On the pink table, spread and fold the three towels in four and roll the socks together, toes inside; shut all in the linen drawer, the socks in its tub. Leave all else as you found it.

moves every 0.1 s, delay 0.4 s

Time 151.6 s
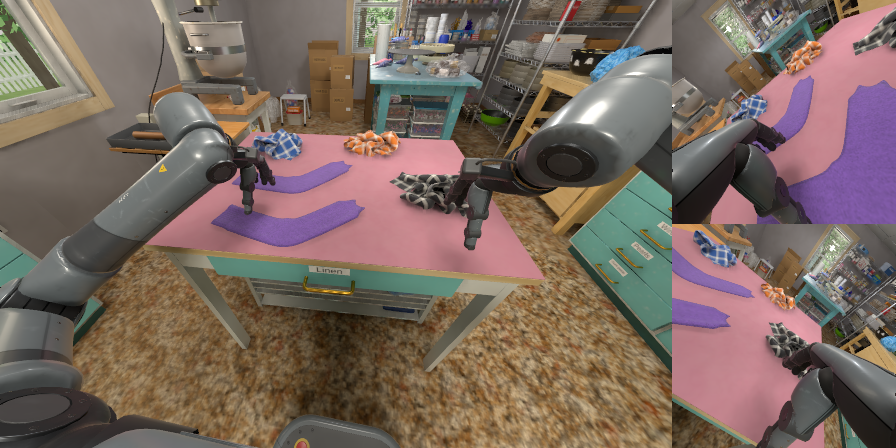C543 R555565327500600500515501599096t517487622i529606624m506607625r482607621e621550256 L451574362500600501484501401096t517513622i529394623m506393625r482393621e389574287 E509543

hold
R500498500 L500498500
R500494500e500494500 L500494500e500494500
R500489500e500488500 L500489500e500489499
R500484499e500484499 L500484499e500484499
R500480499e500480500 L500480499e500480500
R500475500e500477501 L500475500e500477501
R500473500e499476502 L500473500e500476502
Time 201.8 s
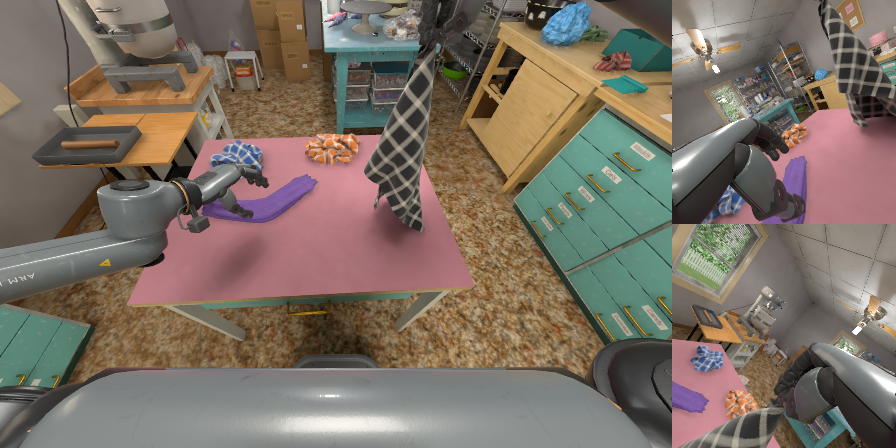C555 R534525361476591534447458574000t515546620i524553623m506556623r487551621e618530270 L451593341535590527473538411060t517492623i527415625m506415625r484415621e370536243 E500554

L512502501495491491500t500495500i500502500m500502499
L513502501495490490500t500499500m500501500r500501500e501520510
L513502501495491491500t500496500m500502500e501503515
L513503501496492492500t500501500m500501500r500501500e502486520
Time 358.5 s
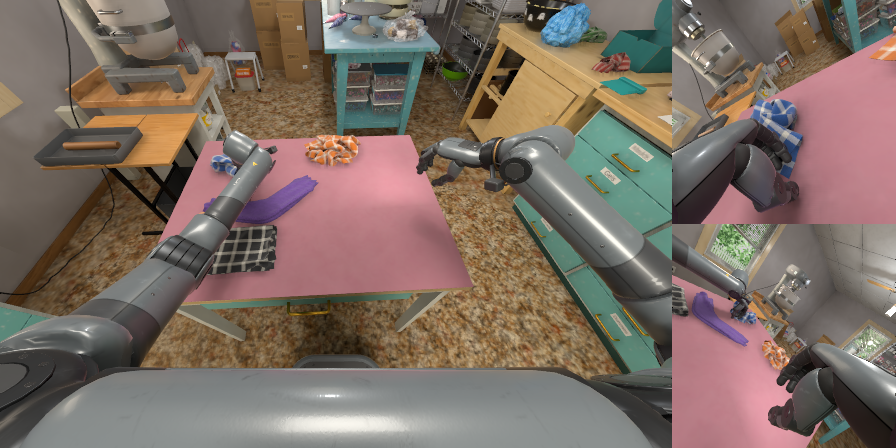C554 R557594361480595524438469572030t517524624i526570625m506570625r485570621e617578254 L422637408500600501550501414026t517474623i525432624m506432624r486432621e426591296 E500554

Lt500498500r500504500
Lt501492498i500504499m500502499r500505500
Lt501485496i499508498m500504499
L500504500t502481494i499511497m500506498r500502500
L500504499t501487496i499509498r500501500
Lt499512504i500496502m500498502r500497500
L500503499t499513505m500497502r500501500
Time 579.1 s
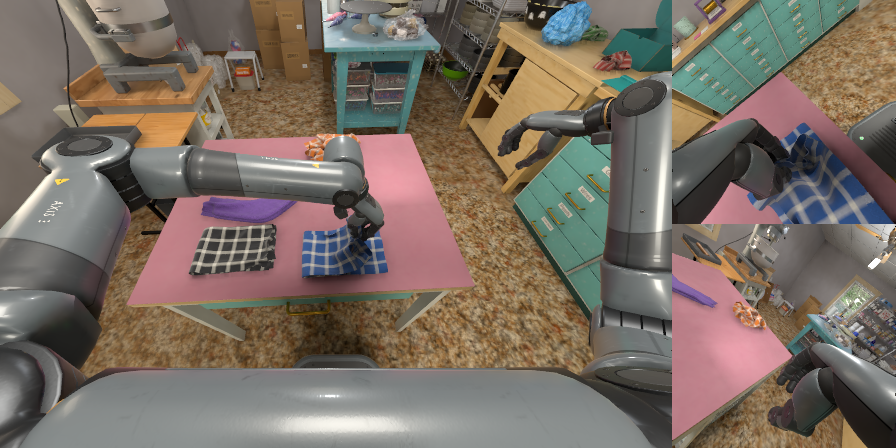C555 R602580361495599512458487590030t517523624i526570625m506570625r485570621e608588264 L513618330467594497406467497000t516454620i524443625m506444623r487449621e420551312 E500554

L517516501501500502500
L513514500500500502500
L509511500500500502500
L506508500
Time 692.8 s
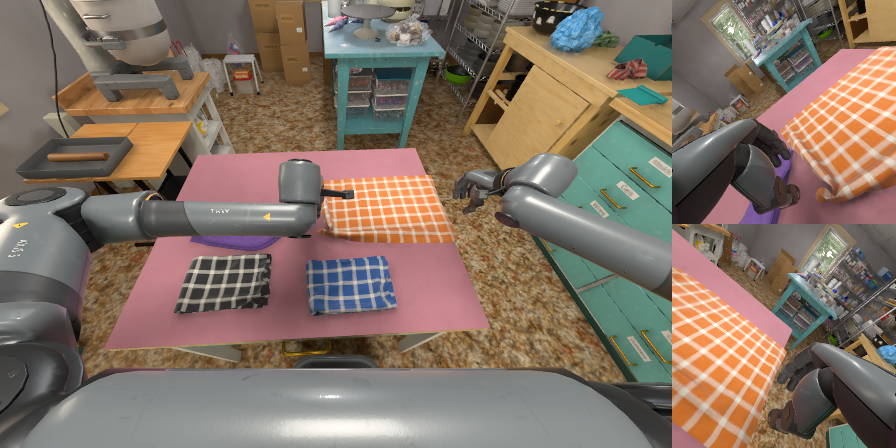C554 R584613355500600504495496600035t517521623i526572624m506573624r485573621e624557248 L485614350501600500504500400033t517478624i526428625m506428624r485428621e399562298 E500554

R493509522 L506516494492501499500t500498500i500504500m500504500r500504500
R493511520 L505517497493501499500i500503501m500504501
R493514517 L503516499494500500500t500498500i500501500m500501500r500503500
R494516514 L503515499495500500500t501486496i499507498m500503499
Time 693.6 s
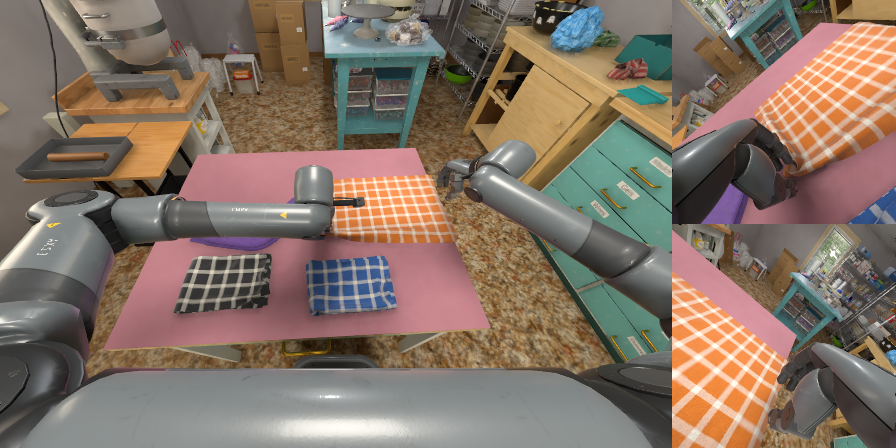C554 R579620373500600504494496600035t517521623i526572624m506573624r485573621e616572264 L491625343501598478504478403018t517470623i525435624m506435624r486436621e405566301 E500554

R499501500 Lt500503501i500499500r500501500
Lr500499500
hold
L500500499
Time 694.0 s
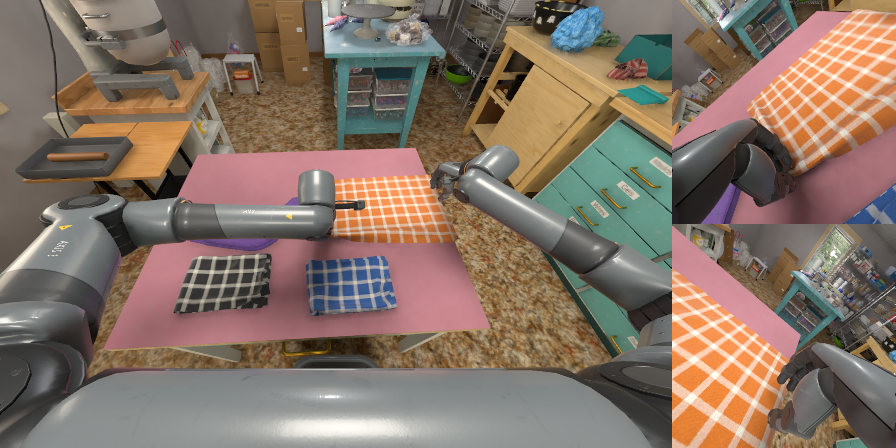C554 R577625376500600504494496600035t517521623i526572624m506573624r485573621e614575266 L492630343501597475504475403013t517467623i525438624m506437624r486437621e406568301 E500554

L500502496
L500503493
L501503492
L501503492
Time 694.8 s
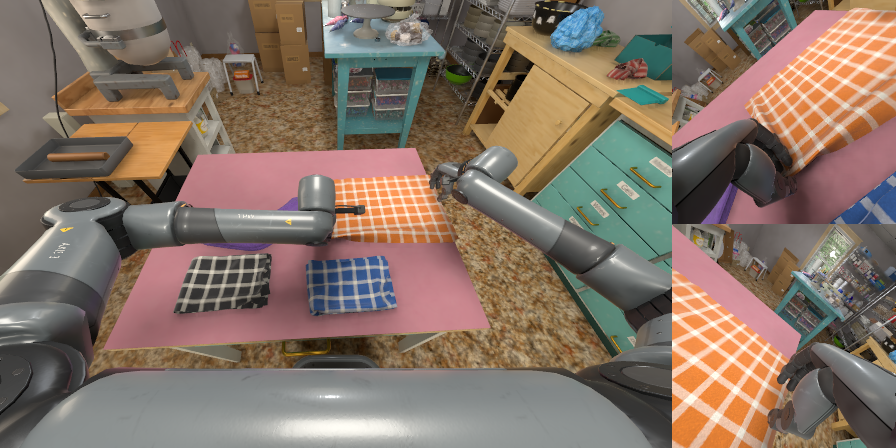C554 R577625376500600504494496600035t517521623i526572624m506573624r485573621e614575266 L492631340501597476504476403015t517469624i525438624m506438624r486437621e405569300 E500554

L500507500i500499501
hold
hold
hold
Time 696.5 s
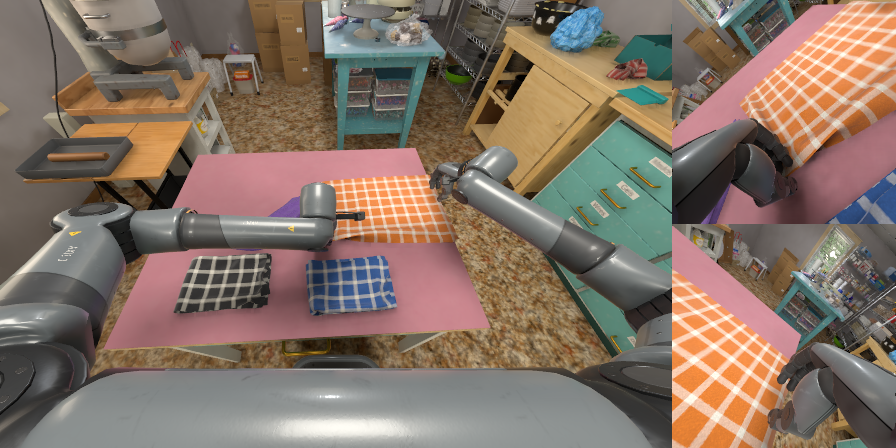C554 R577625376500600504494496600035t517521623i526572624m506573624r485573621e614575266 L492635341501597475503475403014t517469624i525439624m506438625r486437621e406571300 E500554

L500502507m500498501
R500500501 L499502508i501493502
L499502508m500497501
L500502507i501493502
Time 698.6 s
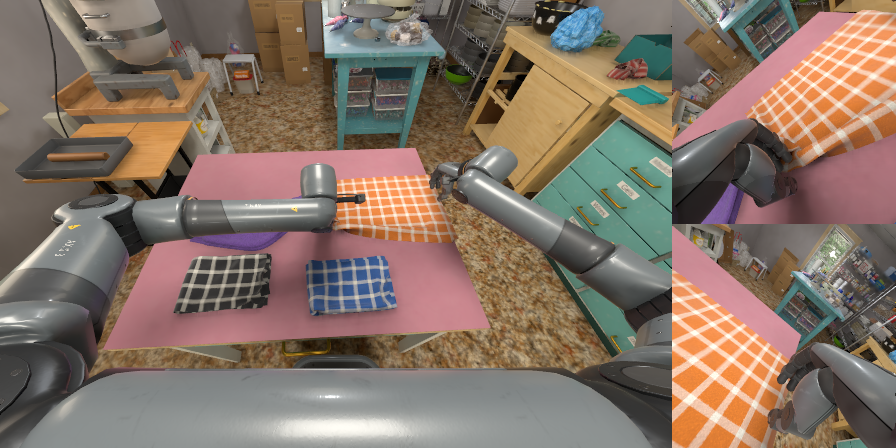C554 R577625376500600504494496600035t517521623i526572624m506573624r485573621e614575266 L492629347501597476504476403017t517469624i525434625m506437625r486437621e407568302 E500554

hold
L501499499502500500500
L503498499504501500500t500501500i500499500m500499500r500499500
L505497499506501500500
L507497499509501500500t500502500i500498500m500498500r500498500
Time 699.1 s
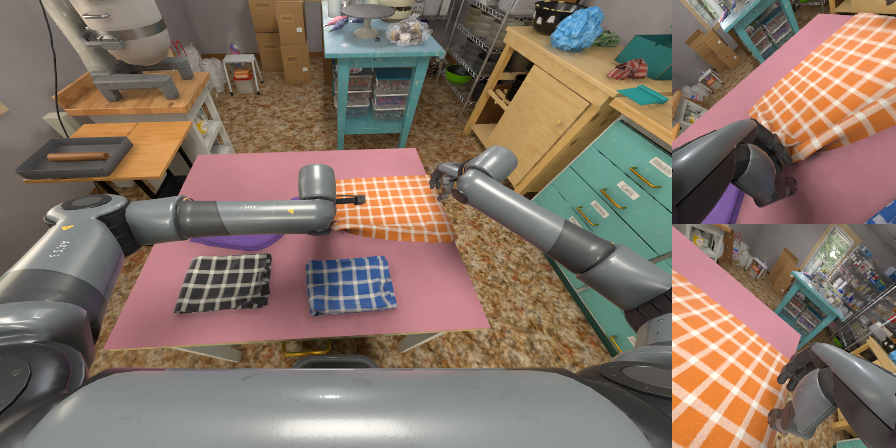C554 R577625376500600504494496600035t517521623i526572624m506573624r485573621e614575266 L492628345501597475504475403015t517469624i525437625m506438624r486437621e406568301 E500554

L509498499511501500500
L511498499512500500500t500503500i500498500m500497500r500498500e506501503
L512499499512500500500t500502500r500498500e508503503
L512499499512501500500t500502500i500498500m500498500r500498500
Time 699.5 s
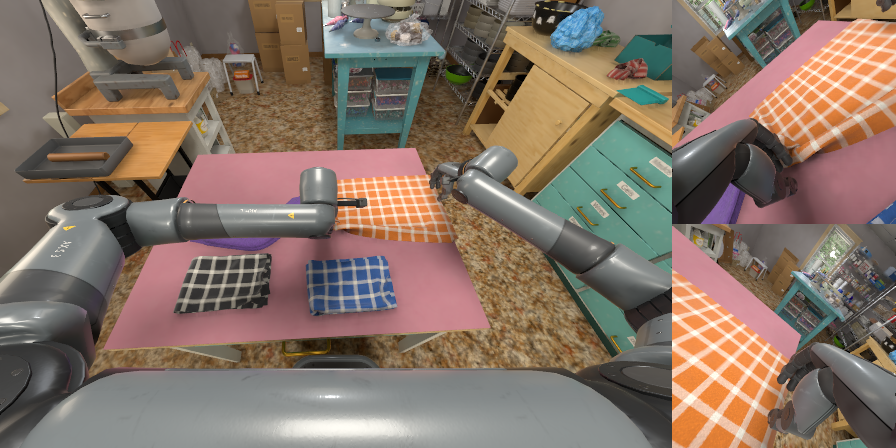C554 R577625376500600504494496600035t517521623i526572624m506573624r485573621e614575266 L494627345501599483503483402017t517470624i525436625m506437624r486436621e407569301 E500554

L513500500512501501500r500498500
L514502500513500501500t500502500i500498500m500498500r500498500
L515504501513500500500t500502500i500498500
L515507502512501500500t500502500i500498500m500498500r500498500
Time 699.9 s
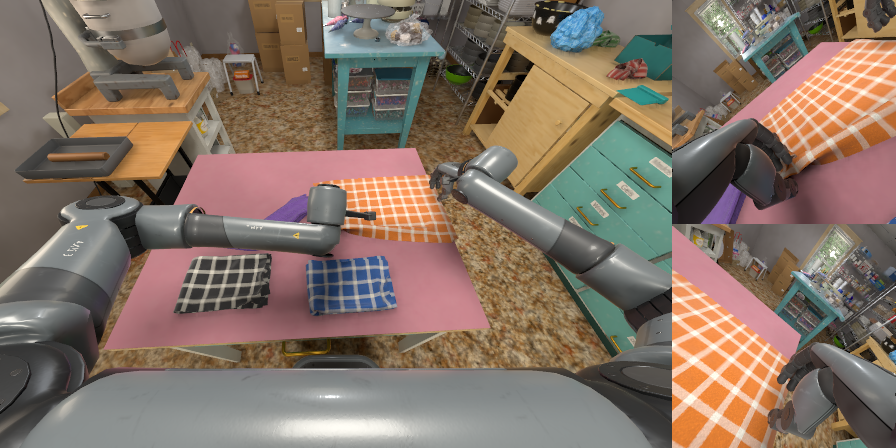C554 R577625376500600504494496600035t517521623i526572624m506573624r485573621e614575266 L499626345501600501502501400022t517473624i525434625m506434624r486434621e410571302 E500554

L515508502511501500500t500502500i500498500m500498500
L514508502509501500500t500502500e515506503
L511507502507501500500r500499500e512503503
L507504502505500500500
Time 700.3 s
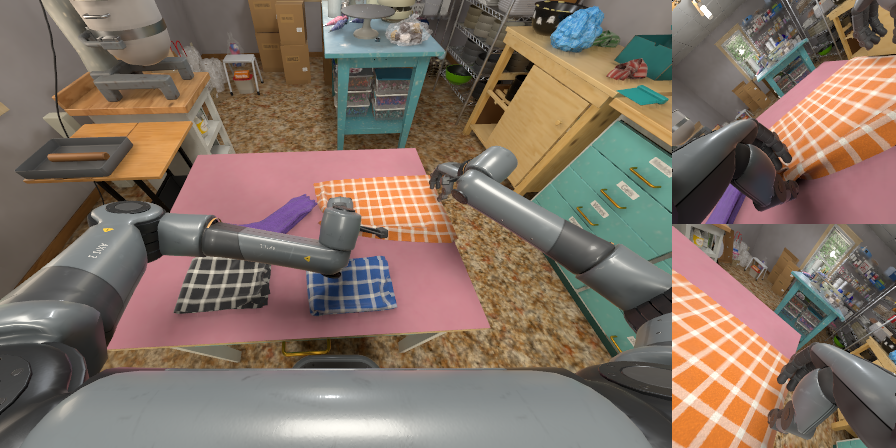C554 R577625376500600504494496600035t517521623i526572624m506573624r485573621e614575266 L505627347500598520501520402026t517474624i525432625m506432624r485432621e416575303 E500554

L504502501
hold
hold
hold
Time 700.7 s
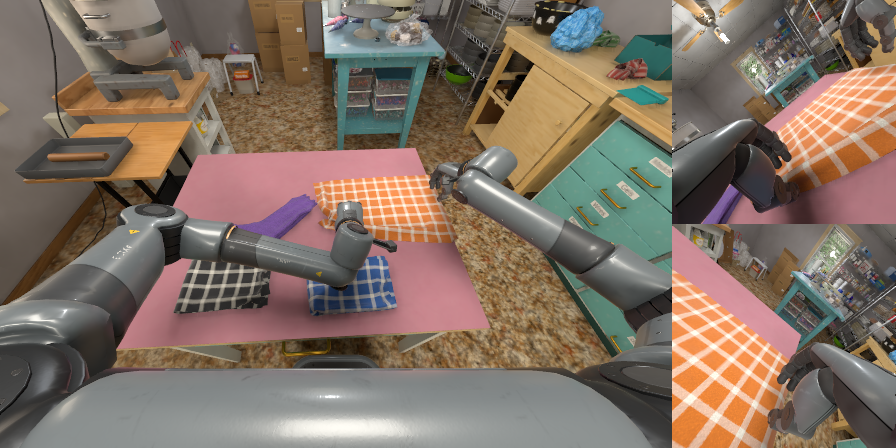C554 R577625376500600504494496600035t517521623i526572624m506573624r485573621e614575266 L510630348500595532500532405030t517476624i526430625m506430624r485430621e421577304 E500554

L499501502
L498503508
L498505509
L499506505
L500506501
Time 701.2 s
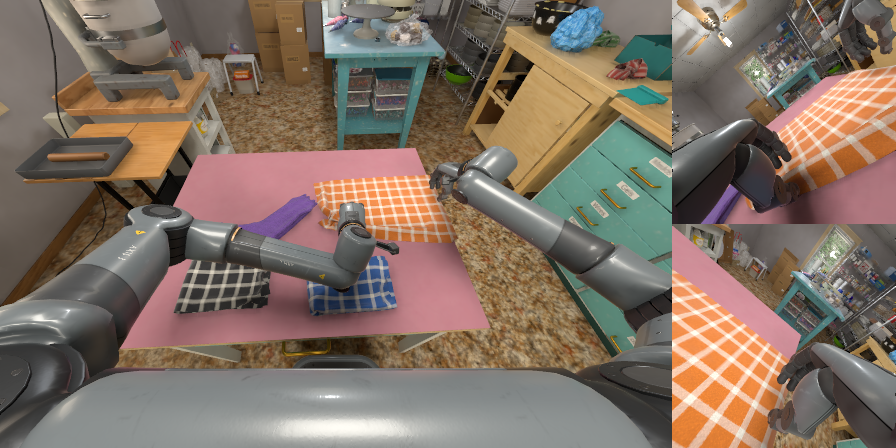C554 R577625376500600504494496600035t517521623i526572624m506573624r485573621e614575266 L511631348500594533500533406030t517476624i526430625m506430624r485430621e422578304 E500554

L500505500
L500504500
L500503500
hold
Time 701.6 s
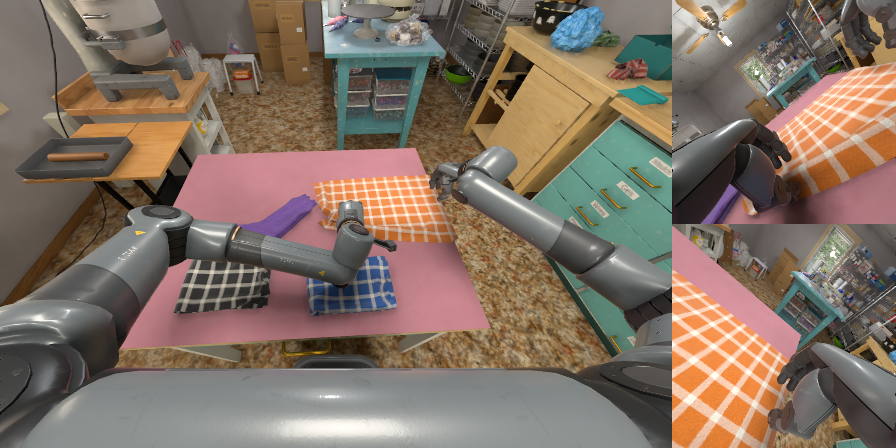C554 R577625376500600504494496600035t517521623i526572624m506573624r485573621e614575266 L511633351500594533501533406030t517476624i526430625m506430624r485430621e422578304 E500554

hold
hold
hold
L499502499
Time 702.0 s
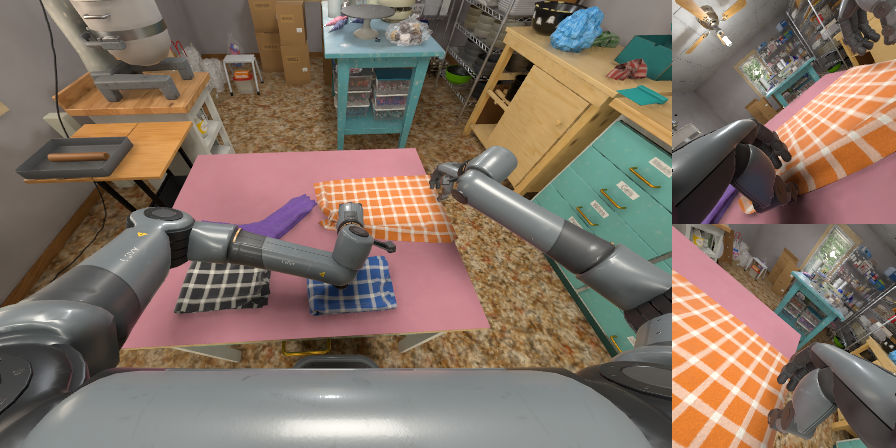C554 R577625377500600504494496600035t517521623i526572624m506573624r485573621e614575266 L511634351500594533500533406029t516476623i526430625m506430624r485430621e422579304 E500554

L499502496
L499502494t501502501
L499502493
L499502493t500504501
L499503493t500506501
L499503493
L499503492t499508501
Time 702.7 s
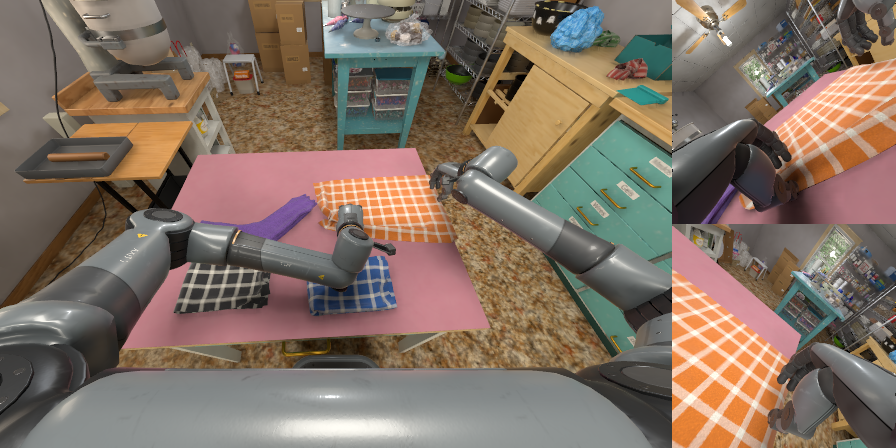C554 R577625376500600504494496600035t517521623i526572624m506573624r485573621e614575266 L510634349500594533500533406026t517473623i526430625m506430624r485430621e422579303 E500554

L499503492t499509501
L499504492t499510501
L499504492t499511501
L499504492t498512501
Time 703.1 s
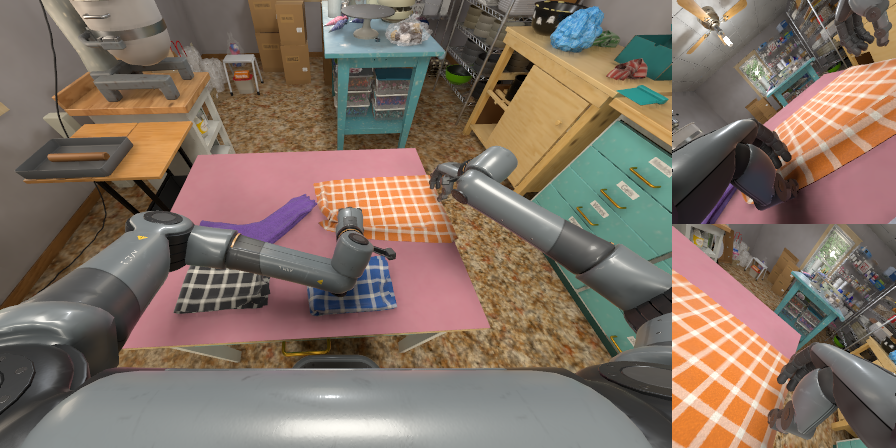C554 R577625376500600504494496600035t517521623i526572624m506573624r485573621e614575266 L510635346500594534501534406025t518472623i526430625m506430624r485430621e421580302 E500554

L499504494t498513501
L499504496t498513502
Lt498514502
Lt498514502
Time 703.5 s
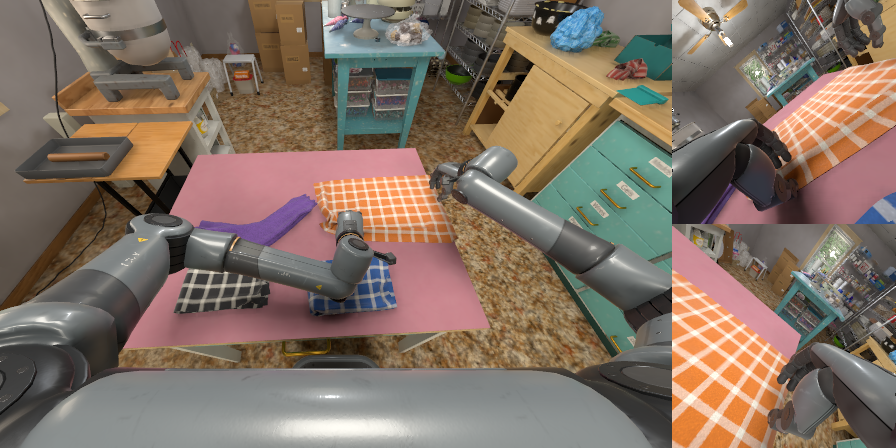C554 R577625376500600504494496600035t517521623i526572624m506573624r485573621e614575266 L510635344500594534501534406026t518472623i526430625m506430624r485430621e421581302 E500554

Lt498515502
L500502498t498516502
L499499498
L498494499t498515501
L496489500
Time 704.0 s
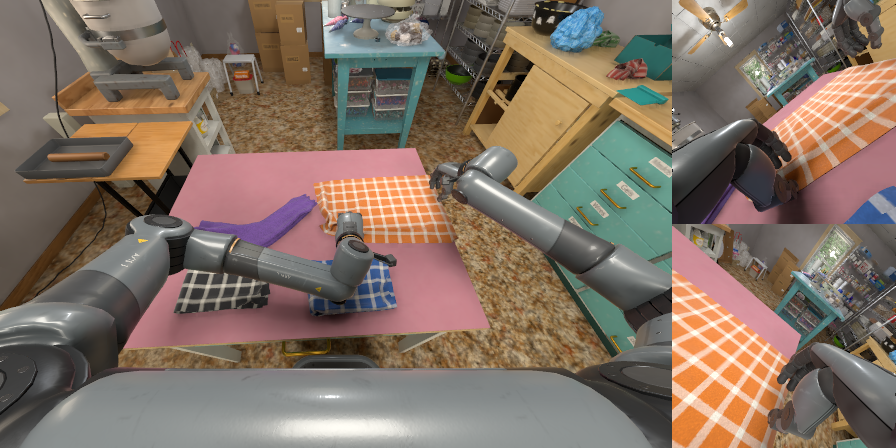C554 R577625376500600504494496600035t517521623i526572624m506573624r485573621e614575266 L510635343500594534501534406027t517473623i526430625m506430624r485430621e421581302 E500554

L494486503t499504500
L491488506t501492499
L490492506t502488499e491491501
L491496506
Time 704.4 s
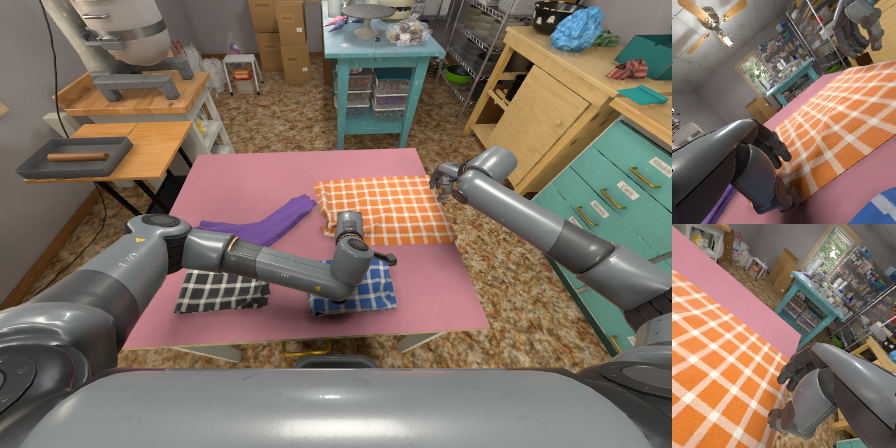C554 R577625376500600504494496600035t517521623i526572624m506573624r485573621e614575266 L509632343500594533500533406041t515488625i526430625m506430624r485430621e419580302 E500554

L495498504
hold
Lt500499500
hold
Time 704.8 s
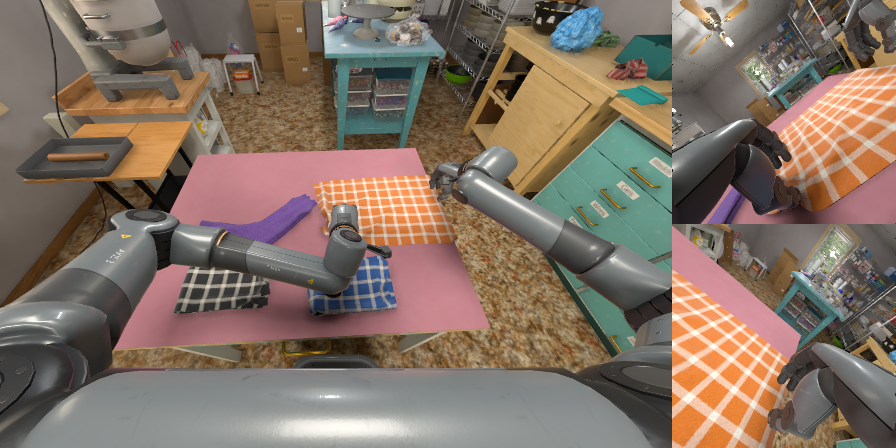C554 R577625376500600504494496600035t517521623i526572624m506573624r485573621e614575266 L505628345500594533500533406032t517479624i526430625m506430624r485430621e416577302 E500554

hold
L497498502
L494496504
L490495506
L486494509501500501500
L483495510
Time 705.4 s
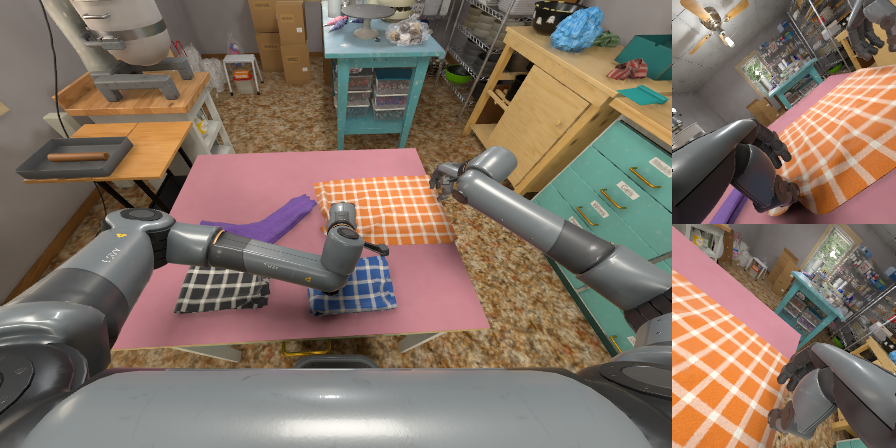C554 R577625376500600504494496600035t517521623i526572624m506573624r485573621e614575266 L505628346500594533500533406030t517477624i526430625m506430624r485430621e415577302 E500554

L481497510e483489496
L479501508
L480505507
L483509505
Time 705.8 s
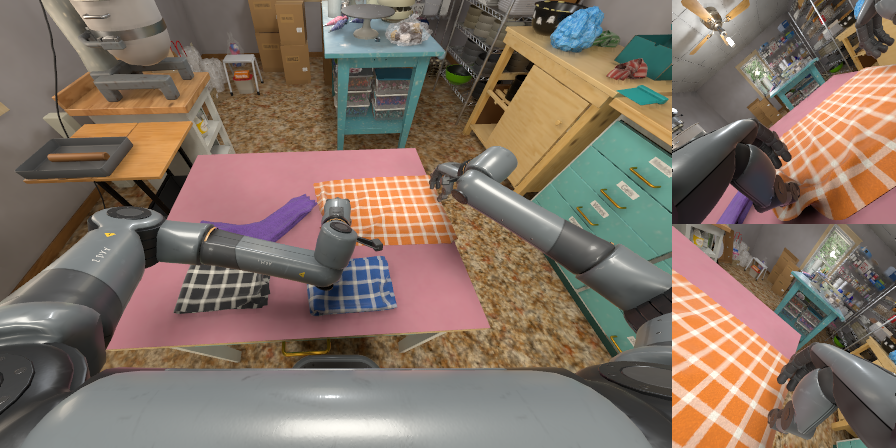C554 R577625376500600504494496600035t517521623i526572624m506573624r485573621e614575266 L500625349499594534500534406030t517477624i526430625m506430624r485430621e410574301 E500554

L486510503
L490509502
L494507501
L497504500
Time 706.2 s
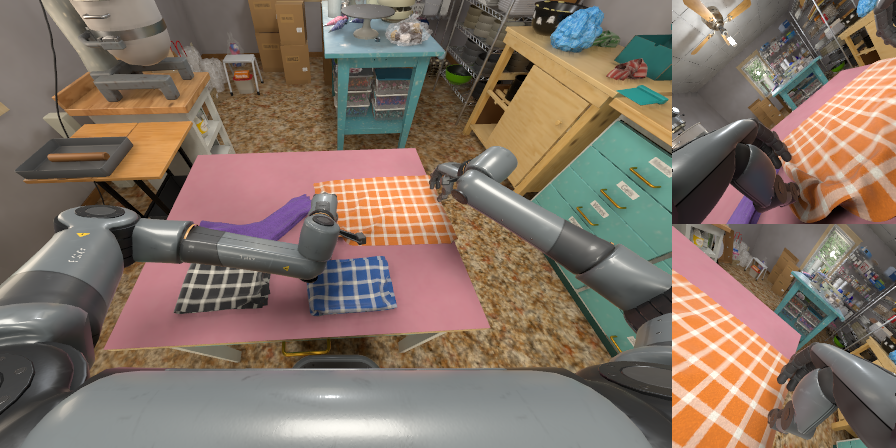C554 R577625376500600504494496600035t517521623i526572624m506573624r485573621e614575266 L491626353499594534500534406030t517477624i526430625m506430624r485430621e403571298 E500554

L499501500500501500500
hold
hold
L500500500
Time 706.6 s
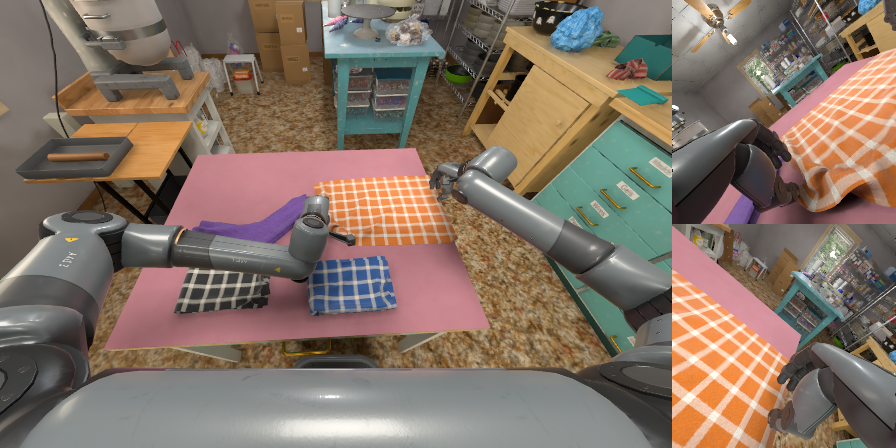C554 R577625376500600504494496600035t517521623i526572624m506573624r485573621e614575266 L487630354499594534500534406030t517477624i526430625m506430624r485430621e401572296 E500554

L500503501497500500500
L500506503495500500500
L501507503494499500500
L501508502494500500500
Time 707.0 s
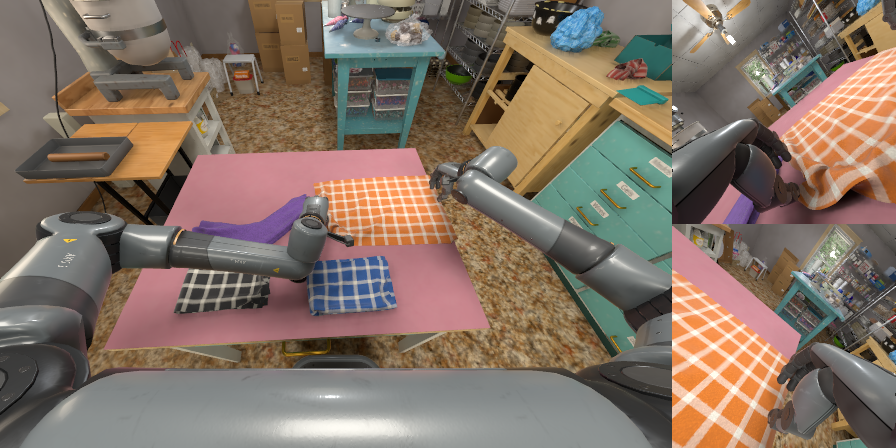C554 R577625376500600504494496600035t517521623i526572624m506573624r485573621e614575266 L487630354500594534499534406030t517477624i526430625m506430624r485430621e401572296 E500554

L500507501495500500500
L499505501496500500500
L499503501
L499502500
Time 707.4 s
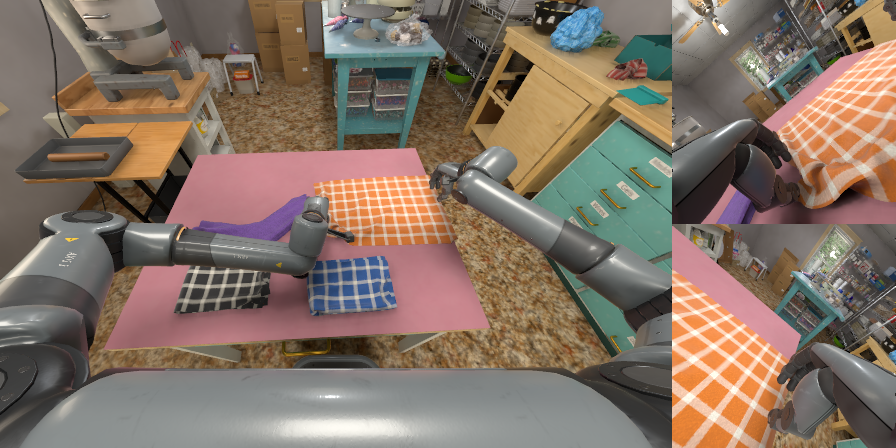C554 R577625376500600504494496600035t517521623i526572624m506573624r485573621e614575266 L487633354499597526499526403030t517477624i526430625m506430624r485430621e402572296 E500554

hold
hold
hold
L499501498
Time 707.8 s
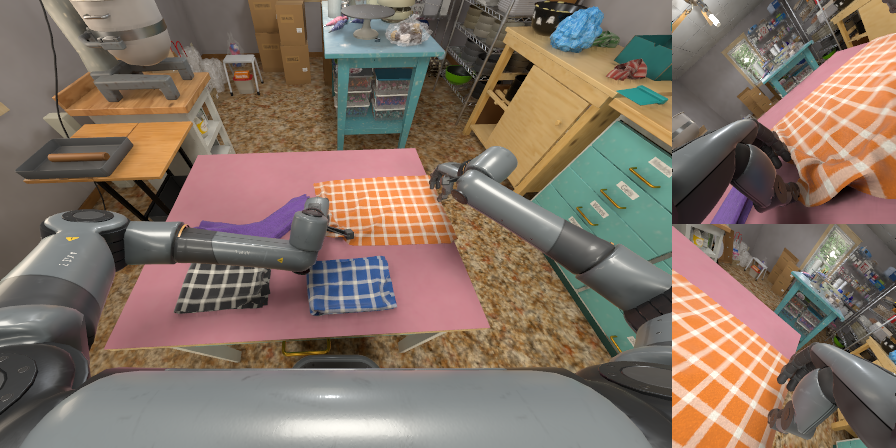C554 R577625376500600504494496600035t517521623i526572624m506573624r485573621e614575266 L487634355499598522499522402030t517476624i526430625m506430624r485430621e402572297 E500554

L498501496
L497502493
L496502492
L496502492t499503500
L497502492
L497502493t499505500
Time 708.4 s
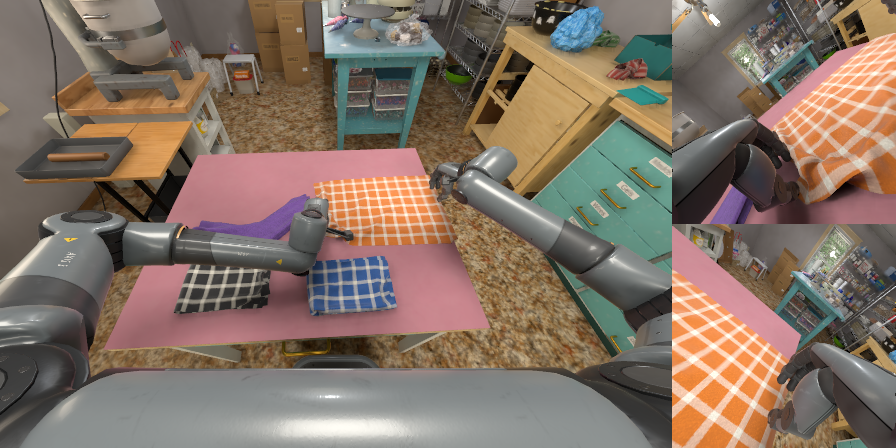C554 R577625376500600504494496600035t517521623i526572624m506573624r485573621e614575266 L487635353499597522499522403028t517475623i526430625m506430624r485430621e401572296 E500554

L496502493t499505501
L496502492t499506501
L497502492
L497503492t499507501
